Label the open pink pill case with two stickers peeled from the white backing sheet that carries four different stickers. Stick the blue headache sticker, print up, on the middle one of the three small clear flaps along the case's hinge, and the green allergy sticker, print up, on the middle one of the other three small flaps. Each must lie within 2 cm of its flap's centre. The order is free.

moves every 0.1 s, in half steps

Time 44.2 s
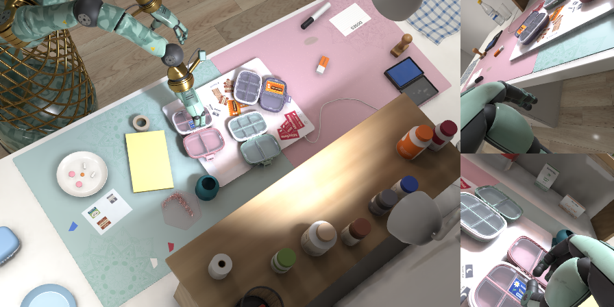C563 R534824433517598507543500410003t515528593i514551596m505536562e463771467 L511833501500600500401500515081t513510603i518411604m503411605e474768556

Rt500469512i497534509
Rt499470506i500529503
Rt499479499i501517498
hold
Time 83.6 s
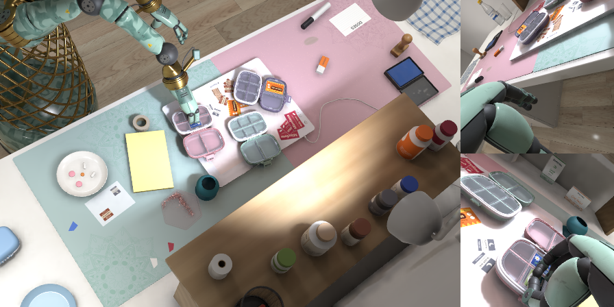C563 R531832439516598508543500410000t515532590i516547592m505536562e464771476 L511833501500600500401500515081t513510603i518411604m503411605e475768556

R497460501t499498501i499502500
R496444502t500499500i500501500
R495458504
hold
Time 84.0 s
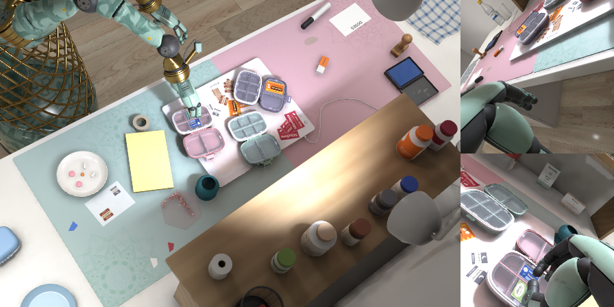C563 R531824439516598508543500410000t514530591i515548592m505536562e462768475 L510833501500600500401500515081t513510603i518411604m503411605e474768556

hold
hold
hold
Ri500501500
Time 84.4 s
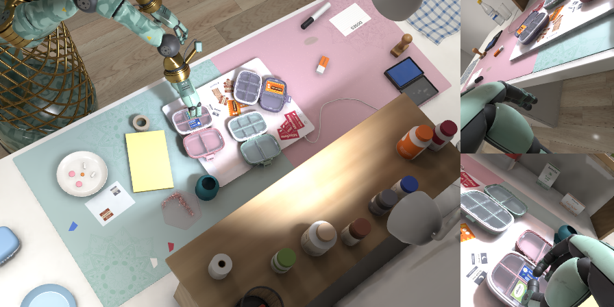C563 R531824439516598508543500410000t514530591i515548592m505536562e462768475 L511833501500600500401500515081t513510603i518411604m503411605e475768556

Rt510504501i499510505m500501503
Rt528517498i498528509m499509527
Rt537530490i503556499m497545543
Rt529540479i506555489m498583524
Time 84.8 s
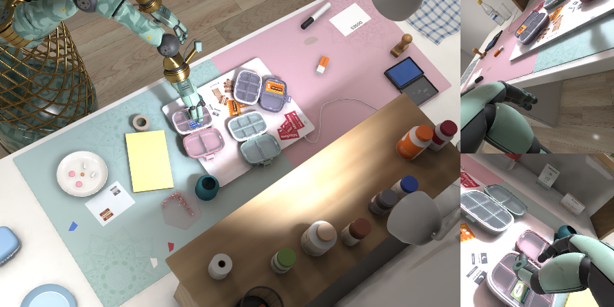C563 R531824439516598508543500410014t548550588i515592600m503561602e462768475 L511833501500600500401500515081t513510603i518411604m503411605e474768556

Rt508541472i507540481m500581494
Rt494531477i506517487
Rt491517487i503504496m501509493
Rt494504498i498491509m500494505
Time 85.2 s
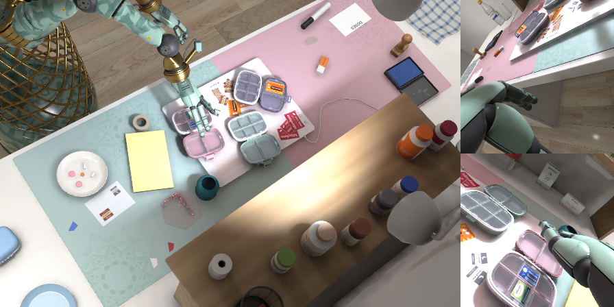C563 R531824439516598508543500410021t549586562i522617585m504623591e462768475 L511833501500600500401500515081t513510603i518411604m503411605e474768556

Rt497489507i492467521m499460517
Rt493476511i493441521m500426499
Rt484466508i497436510m501427471
Rt474462499i499457501m502456458
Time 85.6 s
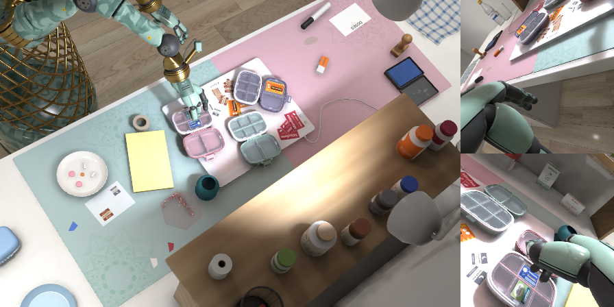C563 R531824439516598508543500410000t536560573i515554608m504543582e462768475 L511833501500600500401500515081t513510603i518411604m503411605e474768556

Rt480474495i500481498
Rt488485497i499495499
Rt494494497m500499496
R492498498498500499500t498498498i500497499
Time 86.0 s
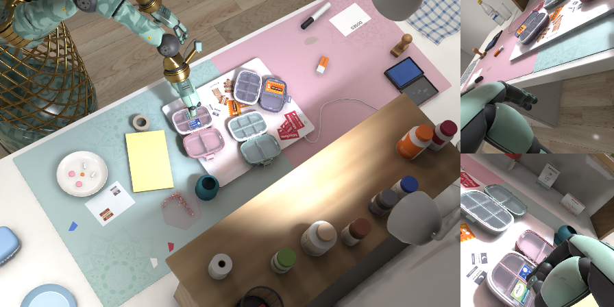C563 R531824439516598508543500410000t519539569i514544606m505537563e462768475 L511833501500600500401500515081t513510603i518411604m503411605e474768556

R473496472495500497500t498498499i501496499
R450494444491500495500
R439494428489500495500t499499500i500498499
R433496422487498494500
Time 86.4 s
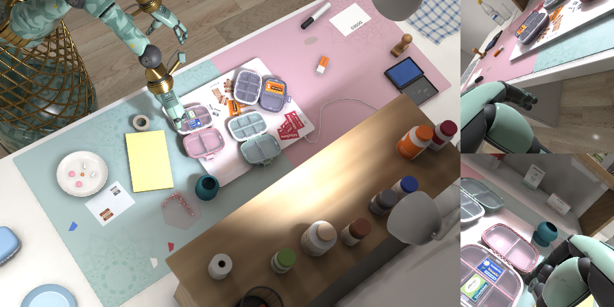C563 R521822425520598501543492410000t518537568i514540604m505536562e457762473 L511833501500600500401500515081t513510603i518411604m503411605e474768556

R433500422487498494500
R435502423487500494500i500499500
R435504423486500496500i500498500
R433504422486500496500i500499500
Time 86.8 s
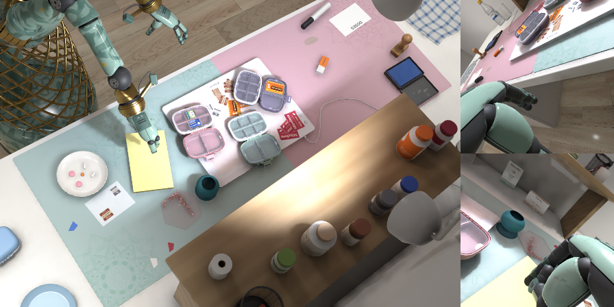C563 R506823407524597492544482412000t518537568i515539604m505536562e451758465 L511833501500600500401500515081t513510603i518411604m503411605e475768556

R433508422485500493500i500501500
R435512423485500493500
R436516424487500494500
R436518424487500494500
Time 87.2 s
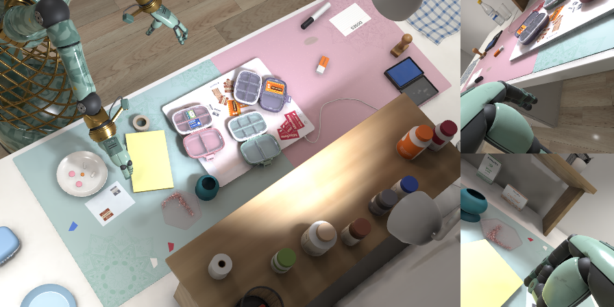C563 R492826389529594483543471414000t518537568i515538604m505536562e445758453 L511833501500600500401500515081t513510603i518411604m503411605e475768556

R439526430489500495500i500501501
R447532440492502498500
R464534459494502499500
R480532479
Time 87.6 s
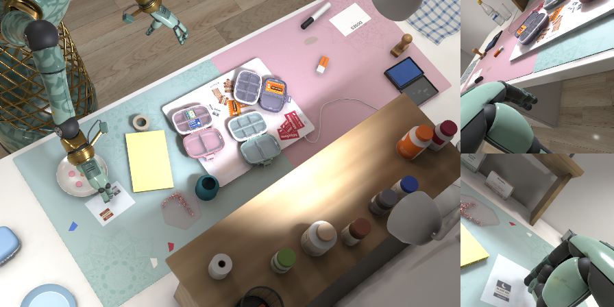C563 R483834377531592478542466416000t518537568i515539604m505536562e441763441 L511833501500600500401500515081t513510603i518411604m503411605e475768556

R491522492e516522486
R497512501i500501500
hold
hold
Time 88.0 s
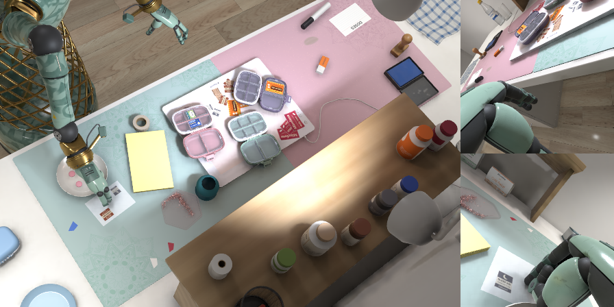C563 R482836376531592477542465416000t518537568i515540604m505536562e443765440 L511833501500600500401500515081t513510603i518411604m503411605e475768556

Ri499503501
hold
hold
hold
R499500502
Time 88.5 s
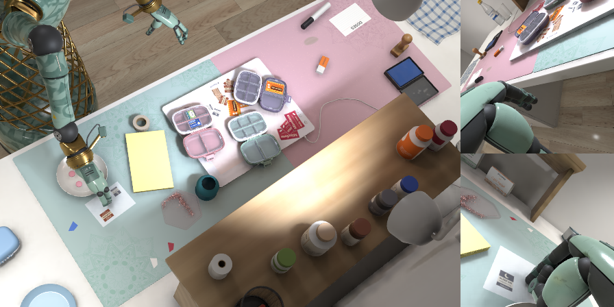C563 R482836376531592477542465416000t518537568i514542605m505536562e443765440 L511833501500600500401500515081t513510603i518411604m503411605e475768556

R498502499
R499502497
R502502492i499500500
R505502484i500499500
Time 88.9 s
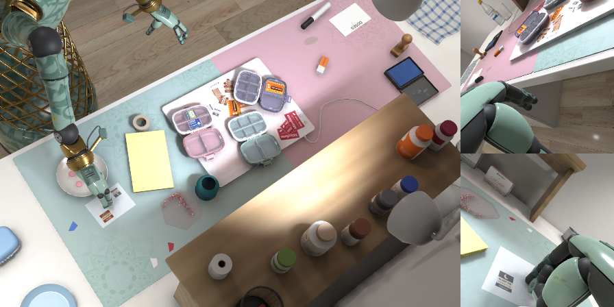C563 R483836374531592477542465416000t518537568i514543605m505536562e443766439 L511833501500600500401500515081t513510603i518411604m503411605e475768556

R505502480
R507504474i500497499
R507502469i501495498
R508504467
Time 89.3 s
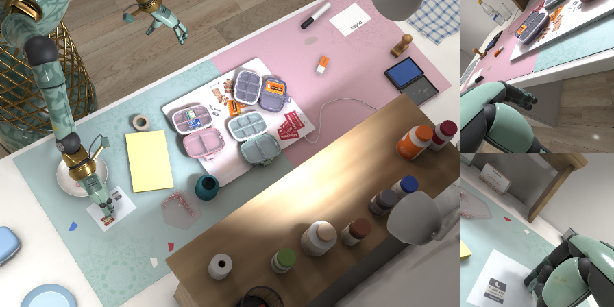C563 R485836368531592477542465416000t518537568i515538603m505536562e441769434 L511833501500600500401500515081t513510603i518411604m503411605e475768556

R509504466i500497499
R509504466
R509504466
R509504466i500502500
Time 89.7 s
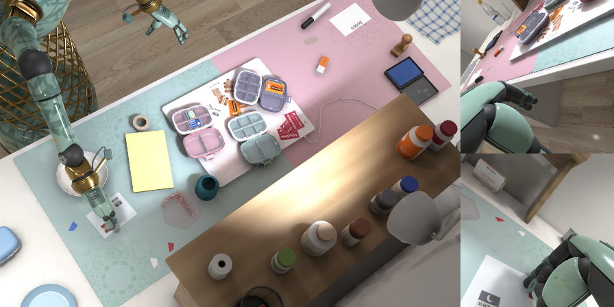C563 R487836360531592478542466416000t518537568i515536603m505536562e438774429 L511833501500600500401500515081t513510603i518411604m503411605e475768556

R508504467500500500500
R507504469i499503501
R508502472i499504501
R505502477i499505501
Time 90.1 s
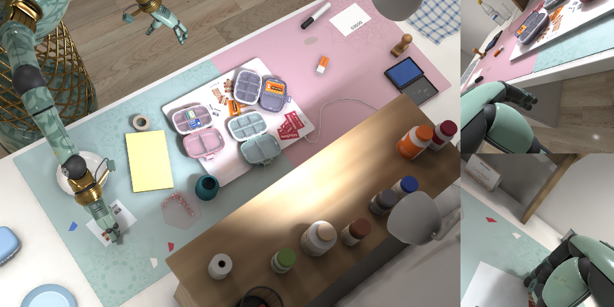C563 R490836353531592478542466416000t518536568i515538604m505536562e435782423 L511833501500600500401500515081t513510603i518411604m503411605e475768556

R502504485
R499502495
R497502501i500502500
hold
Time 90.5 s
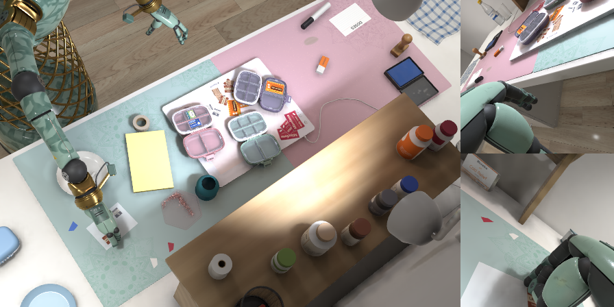C563 R490836352531592478542466416000t518537568i515538604m505536562e434786421 L511833501500600500401500515081t513510603i518411604m503411605e475768556

hold
R491472506503500502500
R482442510509500505500i499503501
R467430520510500506500i500501500
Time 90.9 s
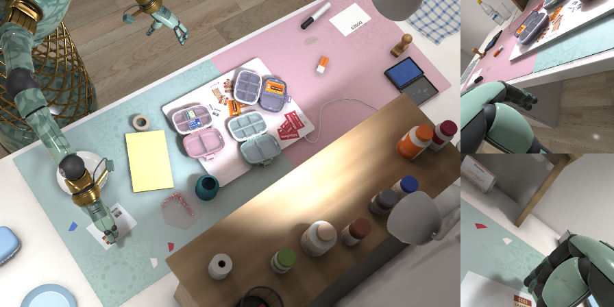C563 R488829352528594482543471414000t518537568i515538604m505536562e431783422 L511833501500600500401500515081t513510603i518411604m503411605e475768556

R453430528510500506500i500502501
R441438532510500506500
R437448534510500506500i500501500e457456521
R441462532510500506500i499501500e485450533
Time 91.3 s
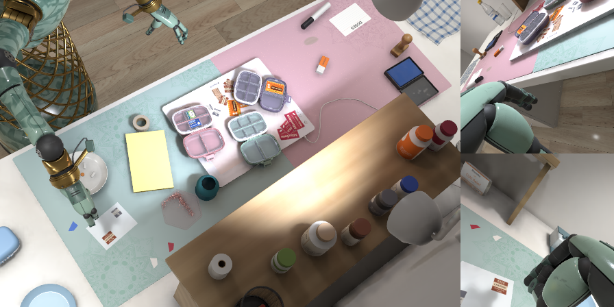C563 R477817358525596488543478413000t518537568i515539604m505536562e420772425 L510833501500600500401500515081t513510603i518411604m503411605e475768556

R446470528509500505500e508450537
R459476522505500503500e514462532
R469484516i500499500e512476523
R480492509i500499500e510490511
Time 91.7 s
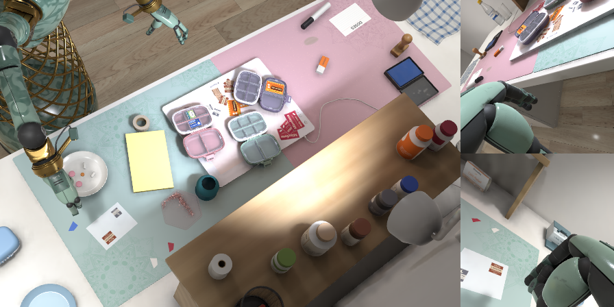C563 R467812363523597493544483412000t518537568i515540604m505536562e421762433 L511833501500600500401500515081t513510603i518411604m503411605e475768556

Ri500501500
Ri500501500
hold
hold
Ri500501501
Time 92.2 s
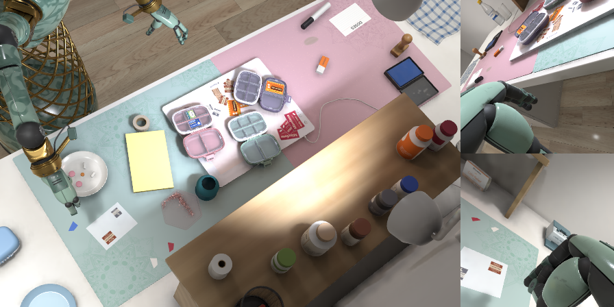C563 R466812363523597493544483412000t518537568i515538604m505536562e421761434 L511833501500600500401500515081t513510603i518411604m503411605e475768556

R500498504
hold
Ri500501500
R498500503
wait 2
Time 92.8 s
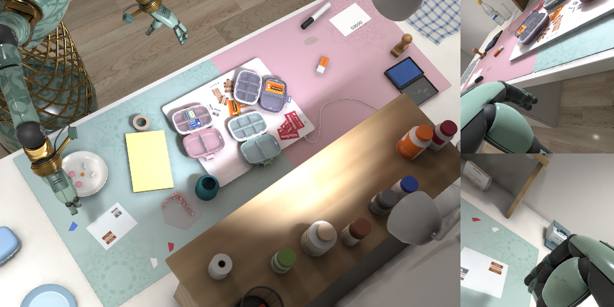C563 R467812363523597493544483412000t518537568i515540604m505536562e421761434 L511833501500600500401500515081t513510603i518411604m503411605e475768556

Rt500500501
Rt499499513i499512503m500501508
Rt497486531i500530504m499506525
Rt496463534i502540501m499529539
Rt497458522i504536497m499546532
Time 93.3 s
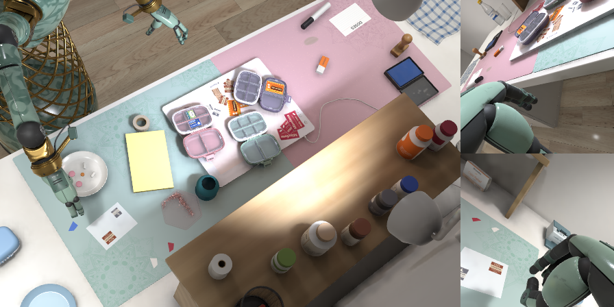C563 R467812363523597493544483412019t515524598i515567608m504544589e421761434 L511833501500600500401500515081t513510603i518411604m503411605e475768556

Rt498466506i503522496m500542516
Rt499483498m500527503
Rm500513500
hold
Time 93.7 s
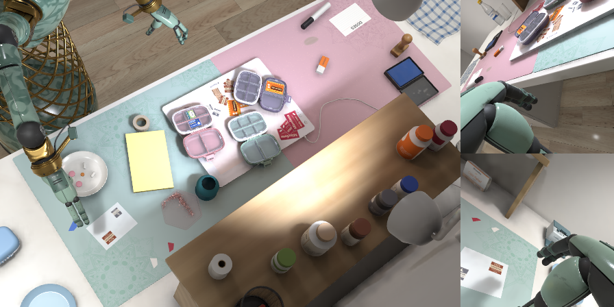C563 R467812363523597493544483412081t513491604i518589604m503588605e421761434 L511833501500600500401500515081t513510603i518411604m503411605e475768556

hold
Rt500499500
hold
hold
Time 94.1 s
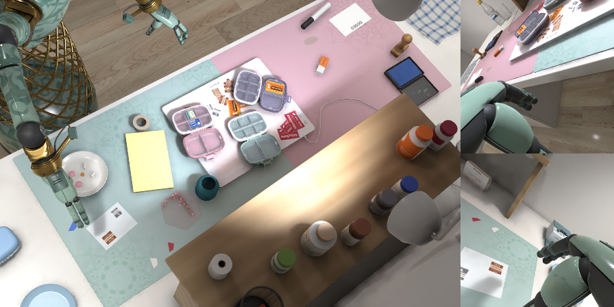C563 R467812363523597493544483412081t513489603i518589604m503590605e421761434 L511833501500600500401500515081t513510603i518411604m503411605e475768556

hold
hold
hold
hold
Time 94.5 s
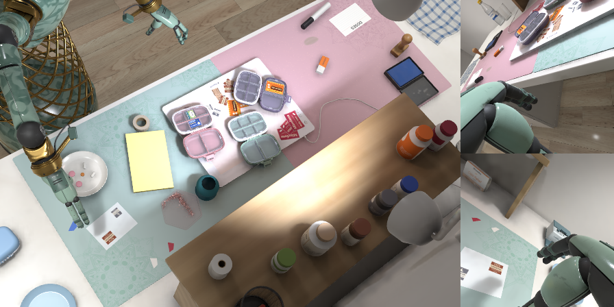C563 R467812363523597493544483412081t513489603i518589604m503590605e421761434 L511833501500600500401500515081t513510603i518411604m503411605e475768556

done
